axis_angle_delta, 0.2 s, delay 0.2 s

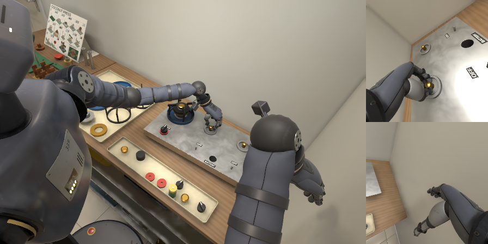R 607 -58 432, 0 0 -100, 100 0 0, 96, tips 15 -12 123, 21 106 124, 4 106 125, -13 107 122, -28 104 102. L 582 463 84, -1 0 -100, -92 40 1, 8, tips 15 -35 124, 24 -58 125, 6 -58 125, -10 -42 56, -22 -41 51. Base. Camera 323 -285 871, 10 70 -71, 99 -6 9

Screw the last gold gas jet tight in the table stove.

right position: 0.0 -0.1 0.0
left position: 0.1 0.0 0.0; rotation: -0.01 -0.01 -1.00 40.5; gripper: 0.0; thumb: 0.1 -1.4 -0.5; index: -0.2 0.8 -0.3; middle: 0.0 0.6 -0.2; ring: -0.1 -0.1 -0.1; little: 0.0 -0.1 -0.1
base: 0.0 0.0 0.0
